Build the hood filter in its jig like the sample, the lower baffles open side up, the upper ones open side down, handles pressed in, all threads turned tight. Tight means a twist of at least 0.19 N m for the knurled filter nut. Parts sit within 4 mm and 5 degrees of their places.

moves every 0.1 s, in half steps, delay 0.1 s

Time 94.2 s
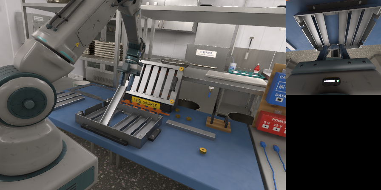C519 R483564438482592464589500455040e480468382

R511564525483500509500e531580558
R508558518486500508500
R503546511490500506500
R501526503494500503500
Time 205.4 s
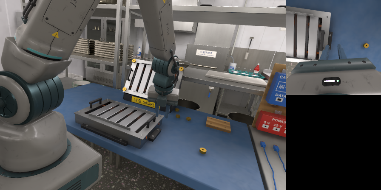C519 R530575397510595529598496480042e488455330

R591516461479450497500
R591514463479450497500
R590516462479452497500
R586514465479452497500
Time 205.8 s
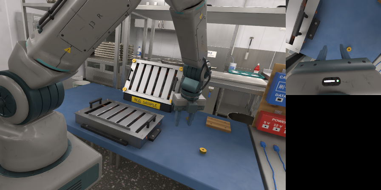C519 R550578388502599516598495519042e504467325

R577512469480458498500
R562510474485468498500
R542506483489478498500
R528502489494486499500
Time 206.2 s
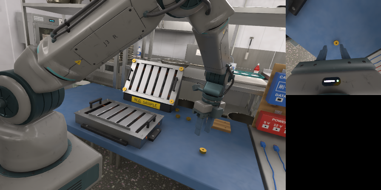C519 R567581382500600503587499549042e513477326

R513502494497492498500
hold
hold
hold
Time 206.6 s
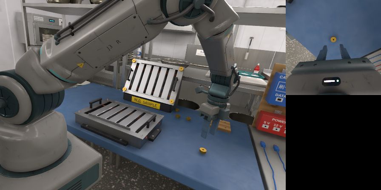C519 R570581380500600500584500555042e515479327

hold
R500516504
R499536506
R499558506
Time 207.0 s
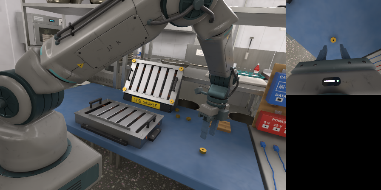C519 R570584381501600500584500555042e516479327

R498568503
R498564503
R499552502
R500536500
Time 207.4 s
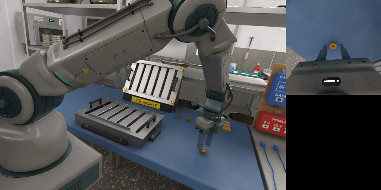C519 R570597381500600500584500555042e520486330

R500522500
hold
hold
R500500500500500500460
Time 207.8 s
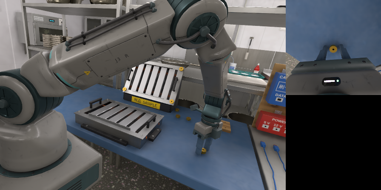C519 R570601381500600500584500555042e522488331

R500500500500500500460
R500500500500500500462
hold
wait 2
R500478500
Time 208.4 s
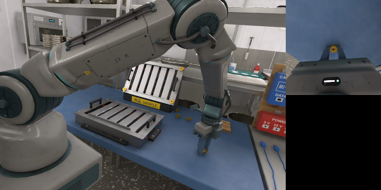C519 R570601381500600500584500555025e522488331

R500452500
R498424499
R491408499500496500500e470458480
R469414498499480502500e462452473
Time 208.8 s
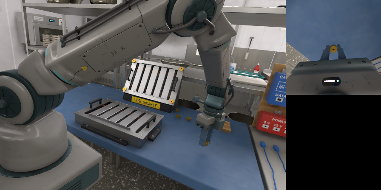C519 R570589381501600500583499555025e519483330

R444436497499464502500
R423468501500452500500
R411494501500444500500
R409506497499442502500
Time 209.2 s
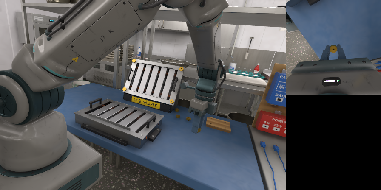C519 R556578381501600500564499577025e510473324

R409508497499442502500
R408506499500442500500
R407506501500442500500
R409506500499442502500e478486482
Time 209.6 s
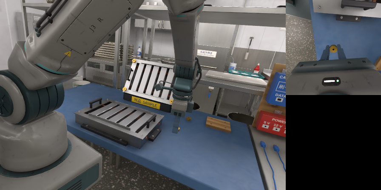C519 R536580380501600500525500597025e503467321

R409508500499442502500e481488484
R410506498502444501500e481486489
R412506499500446500500e481486493
R424506499499452502500e485490498
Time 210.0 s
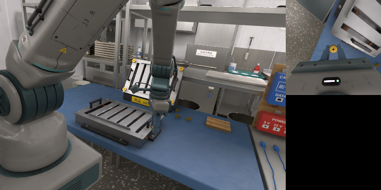C519 R517581380500600500482500598025e498463318

R438504498499462502500e489492498
R459502499500474500500
R475502499500484500500
R487502502499492502500
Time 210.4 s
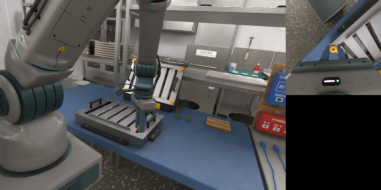C519 R505582380500600500457500590025e495461318

hold
R500500500502500501500
hold
hold
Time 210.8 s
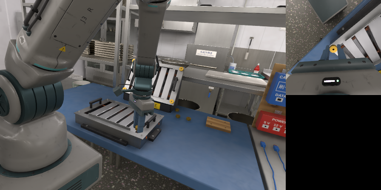C519 R504582380500600500455499589025e496461318

hold
R512510507498500499500
R523520512
R520524509
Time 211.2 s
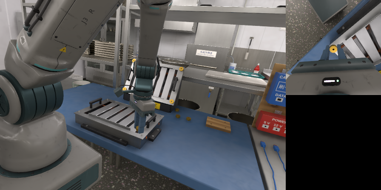C519 R505584381500600500455500589025e497462319

R510522503
R503516502
R502512501
hold
